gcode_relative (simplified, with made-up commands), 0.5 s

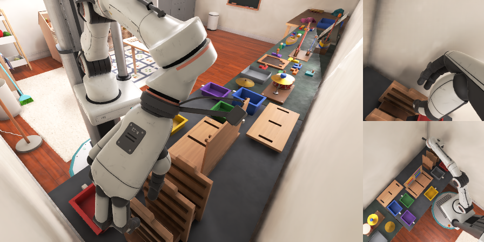R 766 -129 263, -1 1 -100, 27 -96 -1, 38, tips 21 37 177, 34 96 178, 9 96 178, -14 57 94, -31 55 85. Base. Camera 937 -184 632, -59 47 -66, 58 81 6

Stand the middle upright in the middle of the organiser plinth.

G91 G1 X-0.4 Y-0.3 Z-22.2 A0.0 B0.0 C0.0 S9.6
M100 (thumb) 0.0 16.1 0.0
M100 (index) 0.0 -14.4 0.1
M100 (middle) 0.0 -13.3 0.0
